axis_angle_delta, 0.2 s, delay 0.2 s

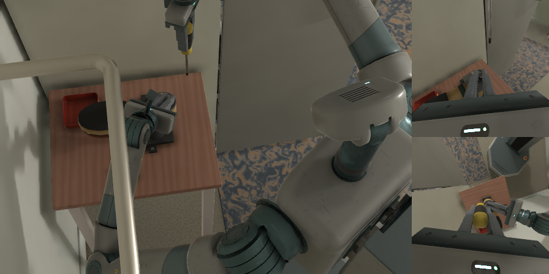R 585 -52 417, 1 -1 -100, -45 89 -1, 31. L 594 15 202, 36 -71 -60, -89 -45 0, 10. Base. Camera -95 530 1586, 34 -33 -88, -68 -73 1

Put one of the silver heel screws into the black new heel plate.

right position: 0.0 0.0 0.0; gripper: 0.0
left position: 0.0 0.0 0.5; rotation: -0.19 -0.96 0.19 0.1; gripper: 0.7
base: 0.0 0.0 0.0
